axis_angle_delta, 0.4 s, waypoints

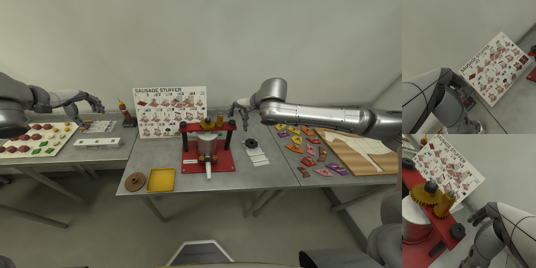R 624 -206 211, 1 0 -100, 93 36 1, 96, tips 9 -6 134, 26 107 136, 7 107 136, -11 43 71. L 558 378 314, 17 -5 -98, -95 26 -17, 60, tips 12 -13 134, 25 -89 135, 7 -89 136, -11 -90 132. Base. Head -3 46. Camera 135 -4 642, 69 -4 -72, -5 -100 0

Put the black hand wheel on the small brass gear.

right position: 1.3 -11.3 -12.1; rotation: -0.02 0.04 -1.00 11.9; gripper: 9.6; thumb: 0.0 0.0 0.0; index: 0.0 0.0 0.0; middle: 0.0 -0.1 0.0; ring: 0.0 0.0 0.0
left position: 0.0 0.0 0.0; thumb: 0.0 0.1 0.0; middle: 0.0 -0.1 0.0; ring: 0.0 0.0 0.0
base: 0.0 0.0 0.0
